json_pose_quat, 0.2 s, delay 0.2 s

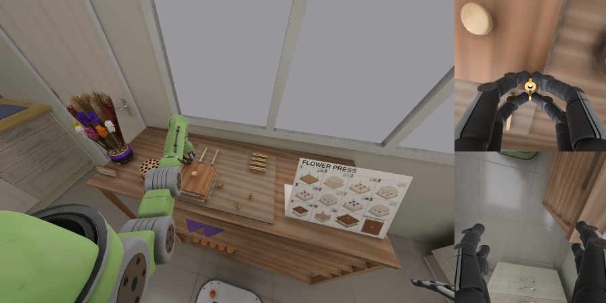R 236 -552 153, 0 0 -100, 98 22 0, 126, tips 18 -74 147, 18 74 147, -18 74 147, -18 -74 147. L 622 391 104, 0 0 -100, -17 99 0, 1, tips 18 8 146, 18 -8 146, -18 -8 146, -18 8 147. Base. Camera 112 20 753, 69 18 -70, 25 -97 0
{"right": {"position": [0.236, -0.552, 0.153], "rotation": [0.000, 0.624, 0.781, 0.000], "gripper": 0.126, "thumb": [0.018, -0.074, 0.147], "index": [0.018, 0.074, 0.147], "middle": [-0.018, 0.074, 0.147], "ring": [-0.018, -0.074, 0.147]}, "left": {"position": [0.622, 0.391, 0.104], "rotation": [0.001, -0.084, 0.996, 0.001], "gripper": 0.001, "thumb": [0.018, 0.008, 0.146], "index": [0.018, -0.008, 0.146], "middle": [-0.018, -0.008, 0.146], "ring": [-0.018, 0.008, 0.147]}, "base": [0.000, 0.000, 0.000]}

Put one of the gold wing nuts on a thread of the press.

{"left": {"position": [0.621, 0.391, 0.102], "rotation": [0.000, -0.086, 0.996, 0.001], "gripper": 0.009, "thumb": [0.018, 0.012, 0.145], "index": [0.018, -0.013, 0.145], "middle": [-0.018, -0.013, 0.145], "ring": [-0.018, 0.012, 0.146]}}
